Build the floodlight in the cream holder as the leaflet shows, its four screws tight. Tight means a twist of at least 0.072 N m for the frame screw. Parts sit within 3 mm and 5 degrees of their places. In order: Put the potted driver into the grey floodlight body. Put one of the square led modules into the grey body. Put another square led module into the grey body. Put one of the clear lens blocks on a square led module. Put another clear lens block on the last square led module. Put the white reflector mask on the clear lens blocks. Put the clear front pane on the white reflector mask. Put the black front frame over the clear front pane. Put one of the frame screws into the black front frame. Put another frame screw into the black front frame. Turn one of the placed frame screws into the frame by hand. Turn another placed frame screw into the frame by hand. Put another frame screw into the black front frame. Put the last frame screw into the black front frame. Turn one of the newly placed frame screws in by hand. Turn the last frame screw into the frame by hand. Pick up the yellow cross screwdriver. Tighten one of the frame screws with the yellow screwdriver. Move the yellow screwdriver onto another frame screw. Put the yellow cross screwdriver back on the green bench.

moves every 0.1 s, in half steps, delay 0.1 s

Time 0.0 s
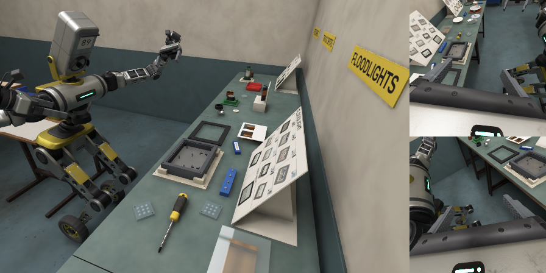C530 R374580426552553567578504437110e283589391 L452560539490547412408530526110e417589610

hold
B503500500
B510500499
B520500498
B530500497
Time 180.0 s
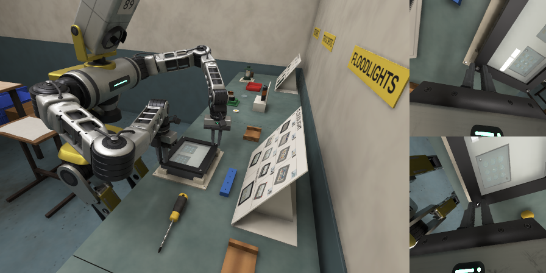C530 R465626417500600500595500470015e454570346 L517626451500600500400500497015e498544516

R500500500500394500500 L500500500500394500500
R500500500500394500500 L500500500500392500500e499490496
R500500500499394502500 L500500500500392500500
R500500500499394502500 L500498500502394501500
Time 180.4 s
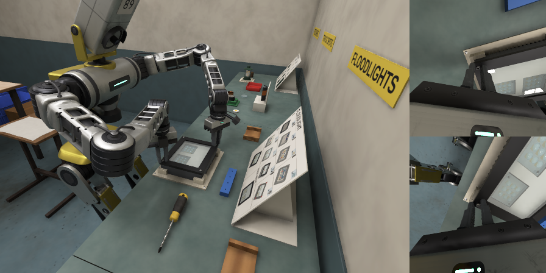C530 R464626417500600500587500549015e454567346 L517626451500600499434500425015e498543515

R500500500500394500500e504478501 L500500500502394501500
R500500500500394500500 L500500500501394498500e499486491
R500498500500394500500 L500500500501394498500
R500500500500394500500 L500500500500394500500
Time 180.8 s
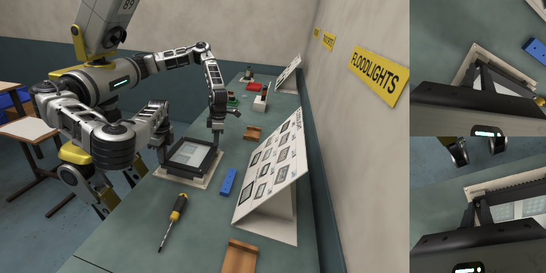C530 R465626417500600500524500597015e455563346 L517626451500600500509500400015e498541514

R500500500500394500500 L500500500500394500500
R500500500500394500500 L500500500500392500500e497482489
R500500500500394500500 L500500500500392500500
R500500500500394500500 L500498500500394500500
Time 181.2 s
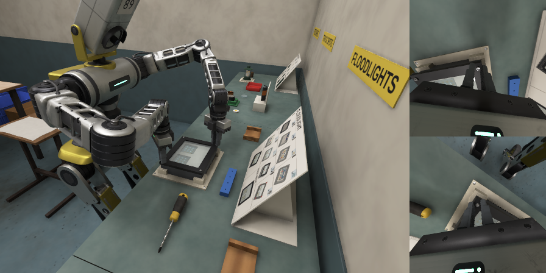C530 R464626417500600500446500584015e455561346 L517626451500600500579500439015e497538512

R500500500500402500500 L500500500500402500500
R500500500500438500500 L500500500500438500500
hold
hold
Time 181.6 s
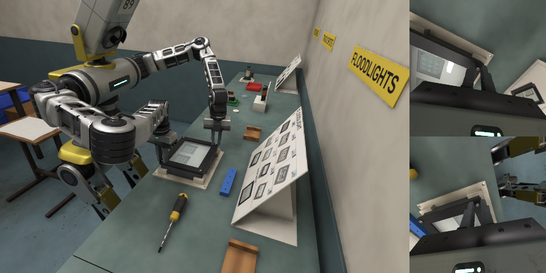C530 R464626417500600500409500541015e455559347 L517625451500600500600500492015e497535511

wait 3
L500502500
R500502500
L500502500
hold
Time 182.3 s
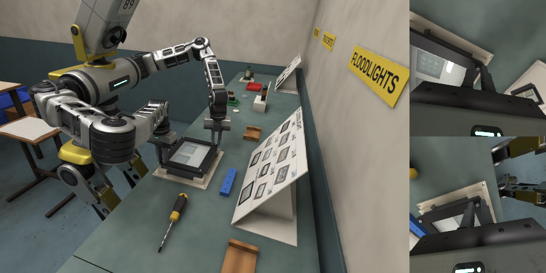C530 R464626417500600500409500541015e455559347 L517626451500600500600500492015e497536511

hold
R500500500500500500485 L500500500500500500485
hold
hold
